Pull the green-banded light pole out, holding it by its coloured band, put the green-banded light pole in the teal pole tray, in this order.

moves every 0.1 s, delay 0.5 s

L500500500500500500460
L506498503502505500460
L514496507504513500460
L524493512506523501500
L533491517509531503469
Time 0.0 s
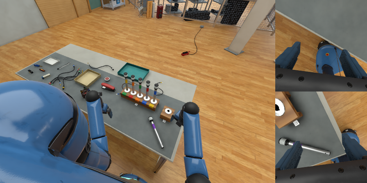C549 R571689340500600510569507428094e562646256 L444689357505600508599497487094e462657279

L538490519511536504500
L538491519512537504500
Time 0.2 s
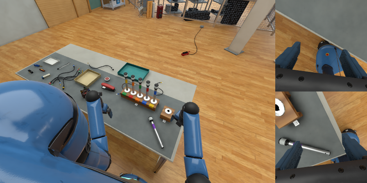C549 R571689340500600510569507428094e562646256 L445689358505599509599497484094e462657279

L535491520513537505500
L533491520513537507500
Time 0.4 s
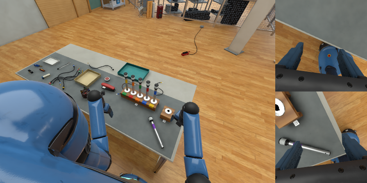C549 R571689340500600510569507428094e562646256 L450687360506599513595499467067e463657279

L532492520513536509500
L531493520513535510500
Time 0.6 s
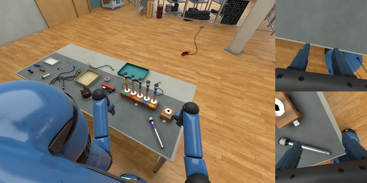C549 R571689340500600510569507428094e562646256 L459685365507598519582505443051e464657279

L529493519513535510500
L528493520514535512500
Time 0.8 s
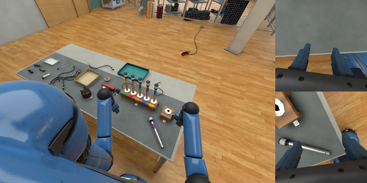C549 R570689340500600510569507428094e562646256 L466683369509596526562515423051e464657280

L526494520515534513500
L524495519515533514500
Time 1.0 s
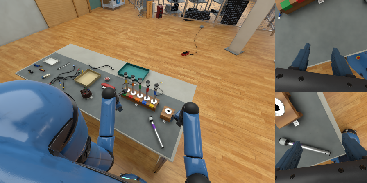C549 R571689340500600510569507428094e562646256 L474682374510594533538527411051e465657281

L522495518515533516500
L521496518515533517500
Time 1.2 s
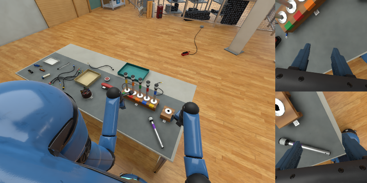C549 R571689340500600510569507428094e562646256 L480680378512591538511537408051e466656282

L520496519515532518500
L518496519516530519500
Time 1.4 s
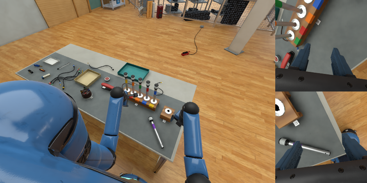C549 R570689340500600510569507428094e562646256 L486679383514588545482547414051e467656282

L516497518516529520500
L515498518516529521500
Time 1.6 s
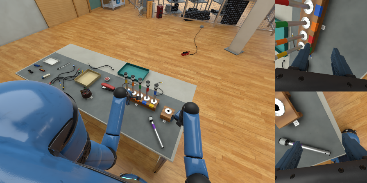C549 R571689340500600510569507428094e562646256 L491678387515585551456552427051e468656283

L513499518517528522500
L511500518517527523500
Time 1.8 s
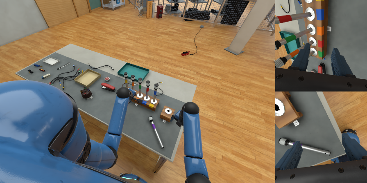C549 R571689340500600510569507428094e562646256 L495677391517581556433551447051e469656284

L509499516515524521500
L507499513513519517500
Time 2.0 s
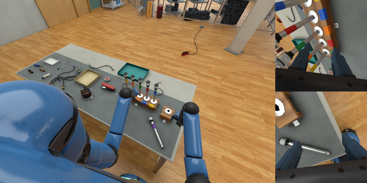C549 R570689340500600510569507428094e562646256 L499677396518576562416544470051e469656285

L506500511509512512500
L505501510505507507500
